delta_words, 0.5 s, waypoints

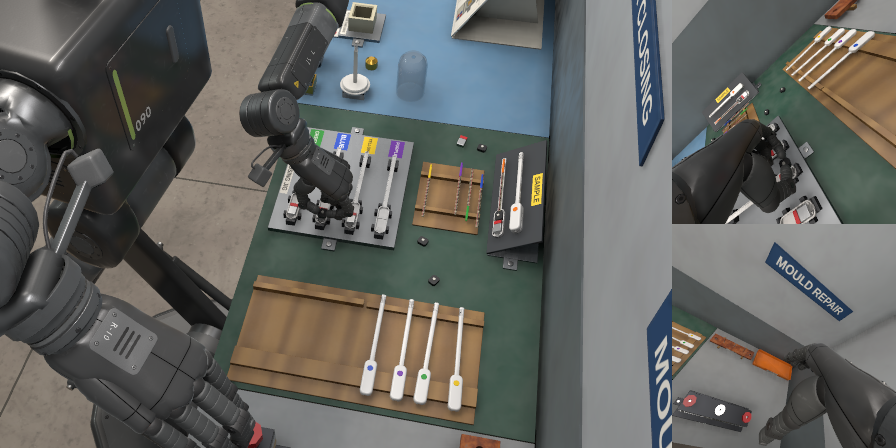R -133 608 272, 0 100 0, 93 0 -35, 96, tips 15 -12 123, 21 106 124, 4 106 125, -13 107 122, -28 104 102. L -24 1059 818, -8 100 2, -96 -8 27, 3, tips 18 -33 107, 19 -58 108, 7 -44 65, -10 -43 57, -22 -41 52. Base. Camera 1102, 0 80 60, 100 0 0

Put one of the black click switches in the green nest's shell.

R right 0 L left 47 down 13 away 55 ccw 14 tipright 4 close 3t500497499i500504498m500500502r500500500l500500500 B500500500
